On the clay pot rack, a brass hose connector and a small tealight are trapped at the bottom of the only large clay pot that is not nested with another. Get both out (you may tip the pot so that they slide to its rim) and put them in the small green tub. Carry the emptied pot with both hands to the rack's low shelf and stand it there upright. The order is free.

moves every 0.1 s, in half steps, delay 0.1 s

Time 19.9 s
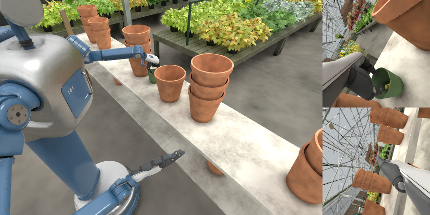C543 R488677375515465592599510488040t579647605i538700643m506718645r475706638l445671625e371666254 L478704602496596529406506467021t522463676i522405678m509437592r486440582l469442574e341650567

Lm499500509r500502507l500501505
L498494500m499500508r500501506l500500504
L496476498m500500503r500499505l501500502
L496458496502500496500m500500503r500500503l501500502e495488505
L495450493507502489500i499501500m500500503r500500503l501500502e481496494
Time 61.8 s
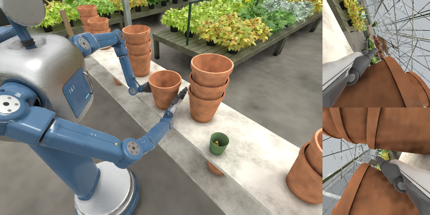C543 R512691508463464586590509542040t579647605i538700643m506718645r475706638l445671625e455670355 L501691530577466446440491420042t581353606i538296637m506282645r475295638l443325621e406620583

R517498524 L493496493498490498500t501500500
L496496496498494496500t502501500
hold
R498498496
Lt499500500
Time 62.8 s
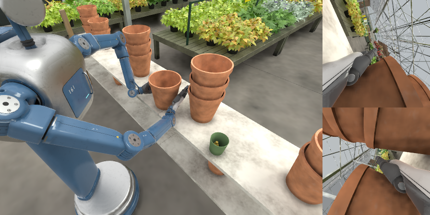C543 R516691512463464586590509542040t579647605i538700643m506718645r475706638l445671625e456668364 L500691529580464453446490416042t580353606i538296637m506282645r475295638l443325621e408623582

R495494495 Lt498499500
Lt497499500
Lt501500500
Lt501500500
R494496499 L500498496
R490496503 L505498489t501501500
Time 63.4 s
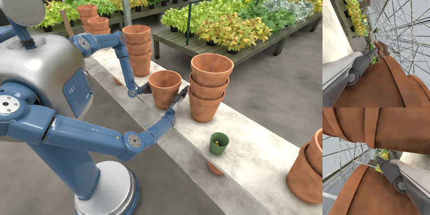C543 R515691512464464586590509542040t579647605i538700643m506718645r475706638l445671625e456668363 L500691529580464453446491416042t581353605i538296637m506282645r475295638l443325621e408623582

R485496508 L510496481t501501500
R482496514 L512496479t499500500
R480496516 L514496480
R480498518 L515496478
R478498518 L515496476l501504504
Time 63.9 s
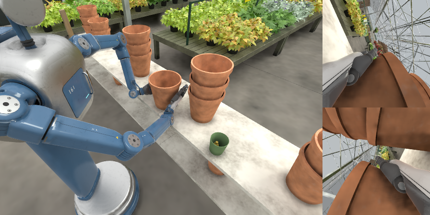C543 R513691515463464586590509542040t579647605i538700643m506718645r475706638l445671625e455669365 L503691526581464453446491416042t579353605i538296637m506282645r475295638l443325621e409625581

R473496521l498503495 L520494470l500504504
R469494525l497502495 L524492467l499502501
R466494528505496507500l497502496 L526492465t499499500l498499497
R464492530l496501496 L526490463t498500501l498499497
R466490528l496500497 Lt498501503l498501500
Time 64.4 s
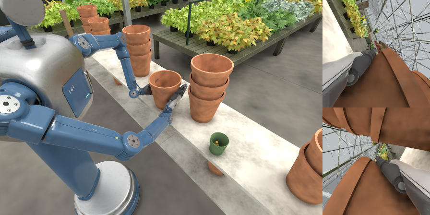C543 R511692518464472589591507540040t579647605i538700643m506718645r475706638l446676620e455669364 L505692524583470453449492414040t581351602i538296637m506282645r475295638l445325620e410625581

Rt499501500l496496502 L524490467l498502503
Rl496497500 Lt499502505l498502503
Rt498499503l496501497 Lt498502506l498503504
R469488523l496503495 L520486466l497501502
R467480520t497499504l498498502 L519476460t496502507l497501502
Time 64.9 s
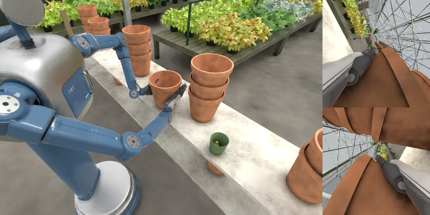C543 R510692518464470589591508540039t581648603i538700643m506718645r475706638l442677615e454669364 L506692523583470453449493414041t582352602i538296637m506282645r475295638l444325619e410625580

R462464516t497499504l499496505 L515462453
R457446509t497499505l499496506 L510444449t495502506l500504504
R448432510l500497506 L506432448t498503506l501504505
R446436516t496499504 L506436452491506491500t498502505l502504505
R449450522t494500503l502496507 L509452459t499502504l502503504
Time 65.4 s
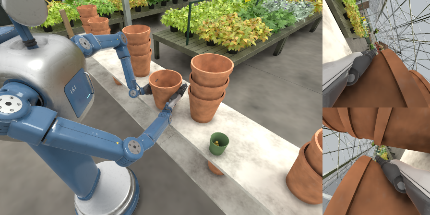C543 R511687514465469588592509539041t582647605i538700643m506718645r475706638l440677616e455670356 L505687520583469453449492414042t578352606i538296637m506282645r475295638l441324619e409623581

R454466531l502495507 L514468467l502504505
R462474536l502495506 L522478470t498501503
Rt495500503l502494507 Lt497501503l501503505
Rl502495506 Lt496500502
R458474531 L520480468t496500502l501504505
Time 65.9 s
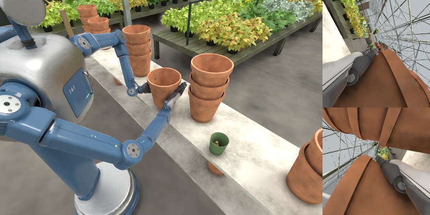C543 R509683513465469588592508539040t579647605i538700643m506718645r475706638l443675619e455671353 L503683519583470453449492414043t580354607i538296637m506282645r475295638l443325620e408621582

Rt494501503l501495506 Lt497499501l501504504
Rl501495506 Ll501502502
R460476534t494501503l501495507 L520478470t497500501l501502503
Rt495500503l502494507 Lt498500502
Rt495500503l502495507 Lt496500502l501503504
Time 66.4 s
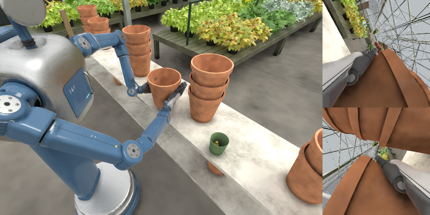C543 R509683512465469588592508539041t582646606i538700643m506718645r475706638l442675620e455671353 L503683518583470453449493414042t580353606i538296637m506282645r475295638l443324620e408621582

Rt495500503l502495506 Ll501507507
Rt492501503 Ll501508508
R455474523511494509500t492502502 L517476460487508488500l500503502
R449476508511498509500t492502501l501496504 L512474445487512488500t498500501l500499497
R442478483511502511500t492502501 L505474422487516488500t499499500l500497495e530530483
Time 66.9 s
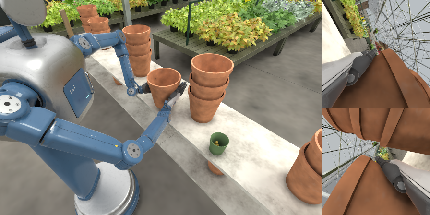C543 R509683512465470589592507539041t580647607i538700643m506718645r475706638l444673622e455670352 L503683518583471453449493414042t578353607i538296637m506282645r475295638l444331628e407621582

R434476462511506511500t492502501e440562459 L499474401487520488500l500498495e535536480
R430476444511508511500e424572447 L494474382487522488500l500498495e537544478
R427476435513510510500e418568444 L489474374487524488500l500499496
R429474431513512510500t496501502e414560446 L489476370489524491500t499501503l500501500
R437474432511512509500t497500502e409554451 L493478368491526491500t499502503l500501501
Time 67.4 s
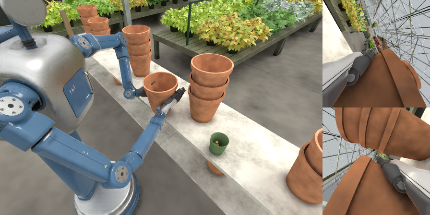C543 R502683494475470592596507528039t576648606i538700643m506718645r475706638l444674621e439685333 L498682500577470444439491421041t579351604i538296637m506282645r475295638l444325619e410625580

R448472431511510509500t498500502e412546458 L501478367491526491500t497501504
R459470433511508507500e422536461 L510476364491526491500t493500504
R470468430513508508500l501496505e434524464 L518472361491524491500t490499505l500502503
R480468431513508508500t498500502 L524472360491524493500t496502504
R490466432513508508500t498500502l501496505 L533470359491524493500t499503504l499503504
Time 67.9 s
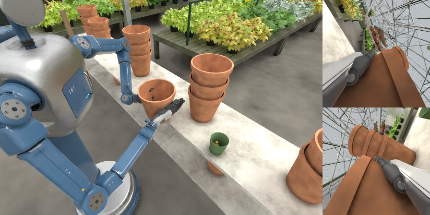C543 R498681465492470595599506511040t579648606i538700643m506718645r475706638l443674621e411696311 L495681471567469432427491432040t576351605i538296637m506282645r475295638l444324617e419636574

R497466435513506508500l501496505 L538468361491522493500t500503504
R505464438513504508500 L542466362489520493500t499502505l498503505e571554440
R511464441513504508500 L546466362489520495500t500502504l498503505e576550436
R515464441513504508500t497500502l500495506 L548468363491520495500t499502504e576548432
R515464443515504508500 L548466365489520495500t500502503l499504505e575548428
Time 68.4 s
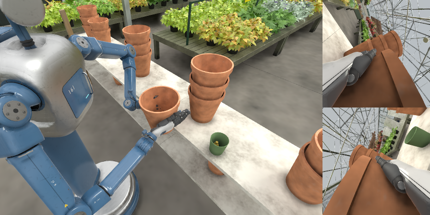C543 R505678438502471596600506499039t579648605i538700643m506718645r475706638l444675620e402693295 L503678446558469424419491442041t576352606i538296637m506282645r475295638l443324619e431646563

R514464449515504508500l500495507 L544464368489518495500t500502503l499504505e573544426
R511466457515504506500 L539466376488518497500l499504505e569538427
R505468472515502506500t498500502 L533468391488516497500l499504505
R499470492l500494507 L525472408486514496500t500501503
R492470513517496508500t498499502l501493508 L516474429
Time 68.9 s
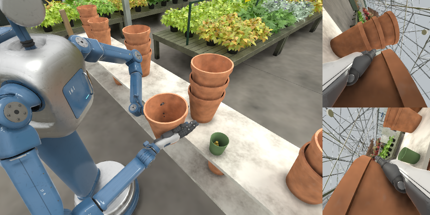C543 R513676418510471595599505491040t580647606i538700643m506718645r475706638l443676619e398689286 L511676426551471419415492448041t575352606i538296637m506282645r475295638l443326621e440650555

Rt495501502 Lt502502502
Rl501495506 Lt500502502
Rl501496504 Lt500501502
Rt498500501
Rt499499501l502496504
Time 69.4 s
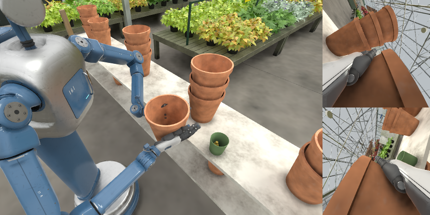C543 R514675414512472595599506489040t580647606i538700643m506718645r475706638l443673623e397688284 L512675422550471418414493449042t578353606i538296637m506282645r475295638l444326621e442651553

Rt498499501l502497503
Rt498499501l501497502 L501482456t500501502l499503503
Rt497500501l500497501
Rt500499501l500498500
R490472537515494506500t502499502l499498500 L505480454478508499500l499502503
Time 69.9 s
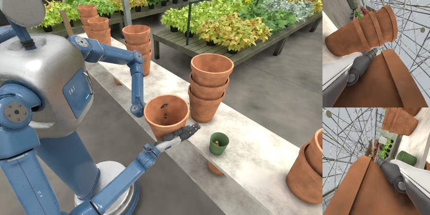C543 R514676414512472595599507489039t575648605i538700643m506718645r475706638l444673623e397689284 L513675422550472418414494450043t582354605i538296637m506282645r475295638l444326621e442651553

R499472528509494507500l499499499 L514476445475508503500t498501503
R510470517501494510500t502498503l498500499 L526472435469508508500
R519468506494494513500l497501498 L535468424462508512500t497500502
R527466497488496515500l498497505 L542466414458506515500t496500502e549538423
R531466492484496518500t503497503 L547462409456506517500t496500502e552538415
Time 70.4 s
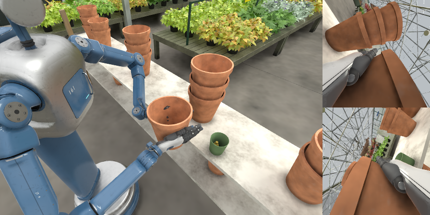C543 R519673409514482597598514488039t576649605i538700643m506718645r475706638l444677615e397687281 L518674417550463422414483452042t580353606i538296637m506282645r475295638l443324620e447656545

R533468492484496518500l498494508 L547460409454506519500t496500502e551538411
R533470492484498520500l498494508 L549458409454504519500
R533472494484498520500 L549458411454504519500
R535474494484498520500l499494508 L551456411452504519500l500504504
R535480496484498520500t503498501l499495506 L550458413452502517500
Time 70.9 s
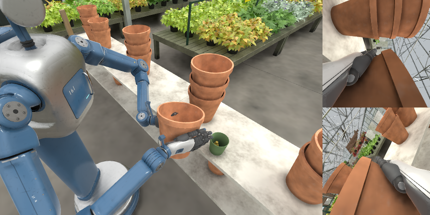C543 R532669397516511598595524482040t576648606i538700643m506718645r475706638l443676618e407678275 L531672404556453432418458461042t578352606i538296637m506282645r475295638l443325620e454662531

R535484496484498520500l499494507 L550458415452502517500e540532402
R536486498482500520500t504499501l500494508 L550460417452502519500l499503503e537528404
R536488498481502522500t505499500l500494507 L552458419450502518500t498500502e533526403
R536492500481502522500t502499500l501493508 L551458423450500518500e529528403
R536494502482502520500t498501500l501495506 L551458425450500518500t498500502l499504504e528526401
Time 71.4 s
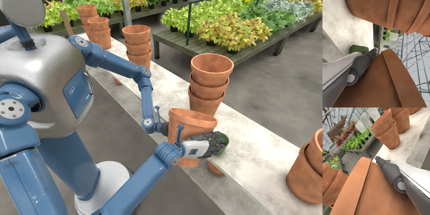C543 R543668386514536592591531474041t581646607i538700643m506718645r475706638l442675620e421665270 L542672393562445444424440475042t579352606i538296637m506282645r475295638l444326621e458666519

R536498502480504518500l501495506 L553458428450498518500t497500502l499504505e525524402
R536500502480504518500t498501500l501495506 L552456430450498518500t498501502
R536506504480506520500t498500500 L550458431449498520500t495500502l498503504
R536508504480506518500t499500500 L552456436449498520500
R536510504478506518500t499500500l501495505 L552456438449498520500t497500503e519512406
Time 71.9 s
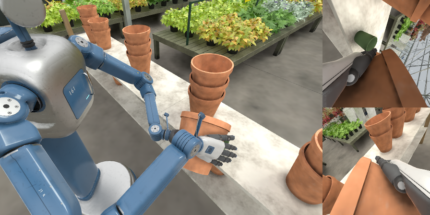C543 R556667376507561579586536464040t579647606i538700643m506718645r475706638l443674622e438651272 L554673382569440459433426495041t578352605i538296637m506282645r475295638l444326621e461671505

R536512500478508516500t498501500l501495505 L553454440449496520500t499501503e521508404
R532514500480508514500 L551452442451496521500e519506406
R528516501482508512500l501496504 L547452445453496521500e516502411
R520516504487508511500t499500500 L540448454459496519500
R511516509491508507500 L530448463466496516500t497501503
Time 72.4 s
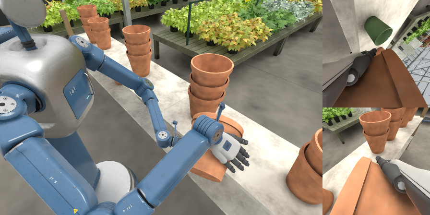C543 R568668368498581558581536453039t577648605i538700643m506718645r475706638l444672623e456636282 L567675371576440475443420519041t579352605i538296637m506282645r475295638l443326621e463674489

R500518516500508504500l500496505 L523448475472494513500
Rt499500501
Rt498500501l500497504 Lt496501504
R485516522t499500501l499498502
Rt500500501l499499502 Lt496500504l498503503
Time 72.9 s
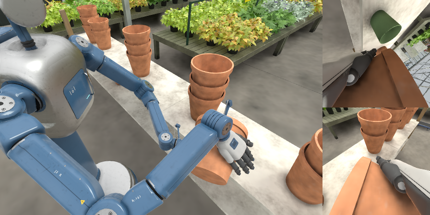C543 R571668366496585553579535450039t576649605i538700643m506718645r475706638l444673623e458634284 L569675369578441478446420524041t577352605i538296637m506282645r475295638l443326622e463675487

Rt502499501l499499502
Rl500498503 Lt496500503l499502502
R485518526508506499500l500498502 Lt495500503l499502502
R486518531506506501500t500499500 L516440486479494510500t495500503
R488518535502508502500t501499500l500498503 L519434488473494511500t494500504l499502502
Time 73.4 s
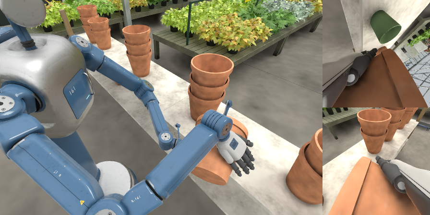C543 R571668366496585553579535450039t578648606i538700643m506718645r475706638l443675620e458634284 L569675369578441478446419524042t580353605i538296637m506282645r475295638l443326621e463674487

R492518537493508507500t501499501l500496505 L525432493466494514500
R495520544489506509500l500495506 L529436497462492518500
R501524546489506511500l500494507 L532438500459492519500t495500503e515492459
R503528545487506511500t497500501 L534440500459492519500l499503504
R501528540487508509500l499495505 L536440502462492518500t494500504
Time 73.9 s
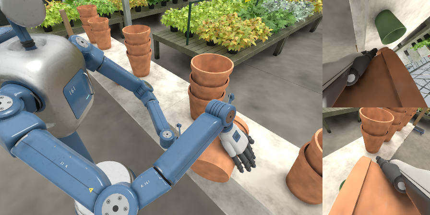C543 R573668369490591541577533445039t577648605i538700643m506718645r475706638l444675620e466628292 L571675371582445485452419535042t581353605i538296637m506282645r475295638l443325620e462675487

R500526538487508507500t496501502 L536438504462492518500t493500504
R496528534491508507500t496501502 L532438506464492518500t492500504
R492526531493508505500t497500502l499496504 L530436505468490516500
R489526527498508502500t497499502 L530436505472490515500
R485522522500508500500l500498503 L530436503474492513500t494501505
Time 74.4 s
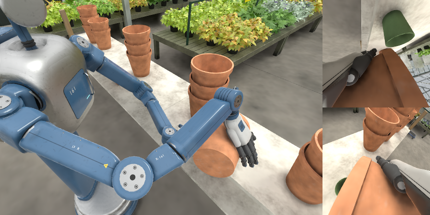C543 R577668373481595525574531440038t577649605i538700643m506718645r475706638l443673622e475620307 L575675374586450494459423548041t577352605i538296637m506282645r475295638l444325621e460677487

R484522518502508498500t499499503 L528434503476492513500t493501505
R484522518504508498500t496500503 L528434505476490513500t493500505l497503503e528478471
R484524518504508498500t496500503 L526434505479490512500
R484524518504508498500t497499503 L528434505479490512500t494500504
R484524518504508498500 L528434503479492512500
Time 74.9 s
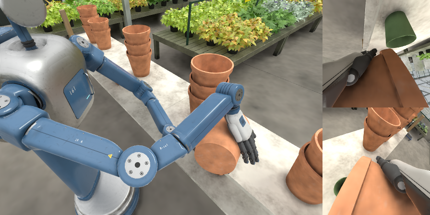C543 R578667375479596519573529438039t576649605i538700643m506718645r475706638l443674621e477617313 L576675376588453497461425553042t580353606i538296637m506282645r475295638l443326621e460677488

R484522518502508500500 L528434503476492513500t493500504l499502502
R484522516l499497504 L528434505t492500504
R484524516504508498500t497500502 L528434505478490514500t492500504
R482524514504508498500 L528436505479490512500t492500504
R482524516502508498500 L530434505476492513500
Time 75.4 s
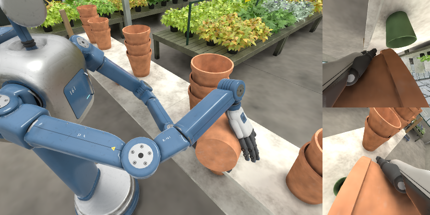C543 R579667377476596514573527437039t576648606i538700643m506718645r475706638l443675620e480613319 L576674377590455499464426557041t578352606i538296637m506282645r475295638l443326621e460677489

R484522516502510498500t497500502l500495505 L529436507478490514500
R484522516504510498500 L529434507478490514500t493500504l498502502
R484524514504510496500l499497503 L529436507478490514500
R482524512502510496500l499498501 L529436507
R482524512504508496500t497499502l499499501 L529438507481490512500t494500504l498502502
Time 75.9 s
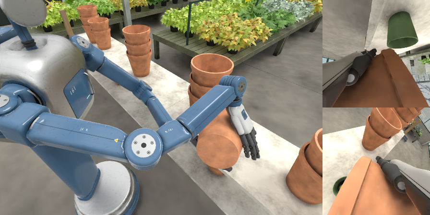C543 R580666378473596509572526436039t577648606i538700643m506718645r475706638l444673622e481611324 L577673379591458501466429561041t577352606i538296637m506282645r475295638l443326621e459678490

R483524510504508496500 L529438507481490512500
Rl499497503 L530440505481492512500
Rt499499503l499497503
Rl499497503
Rl499497504 Ll499502503
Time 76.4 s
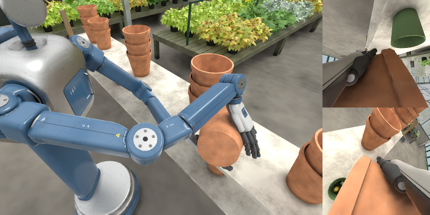C543 R580666380472596506571525434038t575649605i538700643m506718645r475706638l444673621e482610328 L578673379591459503466430563042t579352605i538296637m506282645r475295638l443325620e459678490

Rt496500503
Rt497499503l498497504
Rt498499503l498498502 L528440505
R473526507515508494500 L519440506489490509500
R463526508521508492500t497499503 L511440509495490505500
R451526508528508487500t497499503e477542421 L499442510502490502500t491499504e527476491
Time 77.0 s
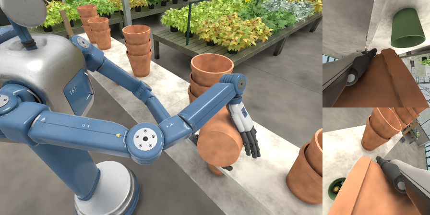C543 R579666380473596507572525435039t576648605i538700643m506718645r475706638l443674621e481611325 L577673380591458502466429562042t579352605i538296637m506282645r475295638l443325620e459678491

R441526509534508484500l499498503e467550402 L489442511508490499500e527476495
R430526510540508485500t497500502 L479444512513490495500e523480497
R426528514544506485500t497500502 L473444511517490494500t491499504
R425526517546506483500 L473442509517490494500t489499504
R425526519546506485500t498500502 L471442507517490492500
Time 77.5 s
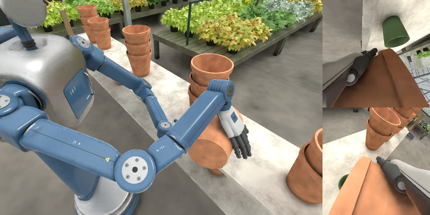C543 R570666381482595526575530441039t575648606i538700643m506718645r475706638l442676619e475618306 L567673383587450494458422546042t581353605i538296637m506282645r475295638l443325620e458677497

R423526523546506485500 L467442506517490492500e515488492
R424526527546506485500t498500501 L465442506515488490500t492500505e515488492
R422526529546506487500t498500501 L465442506515490490500
R422526533546504487500l501496505e419600450 L463444504513490489500
R421526537546504487500l502496505e414604458 L459446503514490487500l499502502
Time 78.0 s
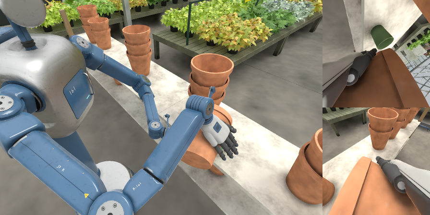C543 R556666383494585553580536452039t576648606i538700643m506718645r475706638l442676619e459632284 L554673387580444478448417521041t579352605i538296637m506282645r475295638l443325620e457675506

R421528541546504487500t500499501e414596462 L458448501514490487500
R420528545548504487500l502496505e412588464 L455450503514490487500l499503503
R420528547546502487500t501499501l501495505e411584469 L452452500514492487500
R417526553546502487500t501499501l501495506 L450454500514492485500
R417524555548502487500 L450456500514492485500l499503503e501504492
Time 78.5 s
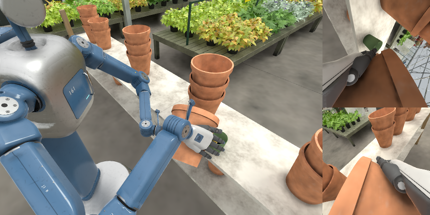C543 R541667387503566575586537465039t575649606i538700643m506718645r475706638l444675621e439649271 L539673392573442463437422496041t579352605i538296637m506282645r475295638l443325620e454673515

R415526559548500489500t502499501 L445460502514494485500e498502496
R416524563548500489500t501499501 L445462502514494484500l500503503e498502498
R416524567548500489500t502499501l501495506 L443466501512494483500t491500505l500503504e494506497
R413524568546500489500 L443470503512496483500e492508499
R413522572546500489500t502498501 L441472503512496483500l500504504e490508501
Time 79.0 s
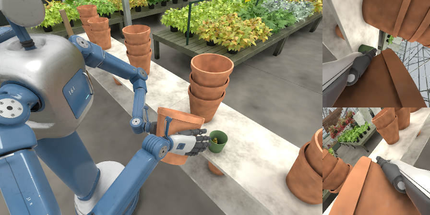C543 R525670393508540591592534478039t576649605i538700643m506718645r475706638l443675620e416661264 L523674399567446449428437473041t579352605i538296637m506282645r475295638l443326621e450671524

R413522576548500489500 L441474505512496483500l500503504e490508503
R413522576550498490500l501494506 L437478505512498483500e490508503
R412520578548496489500t500499502 L437482505514498482500e487508505
R412518580548496487500t500499502 L439482503512498481500e487508505
R412518580548496487500t499499502 L439486503512500483500t492500504e487506505
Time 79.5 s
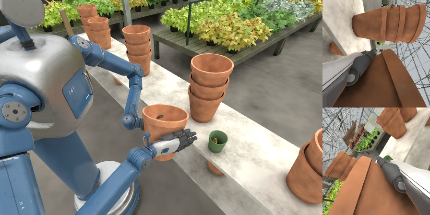C543 R507675401508512599596525489038t574649605i538700643m506718645r475706638l444673622e395674265 L505677408561454436421458455042t578352606i538296637m506282645r475295638l443325621e443669535

R410520580548496489500 L437490501512502483500e485506506
R410518580550496490500t499499503 L436490501512502483500t493500504e485506504
R412514578548494489500t499500503l500497505 L440490497512502483500e488506503
R421510575543494491500t498500503e498538548 L446492494508502485500e492508499
R434504567537494494500t499499502 L461490485501504488500t494500503
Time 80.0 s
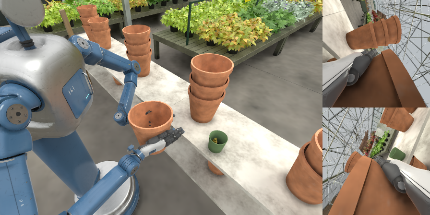C543 R490681411505483598599513497038t574649605i538700643m506718645r475706638l443674621e381684272 L487681418558465426419483445042t577352607i538296637m506282645r475295638l443325621e435666545

R447498560530494498500t498499502l501496505 L475488475497506492500
R462488552524492501500 L490484469t495500502
R472482547t494500502 L498482464484508496500
Rt493501503l502497504 Lt495499502
Rt495500503 Lt497500502
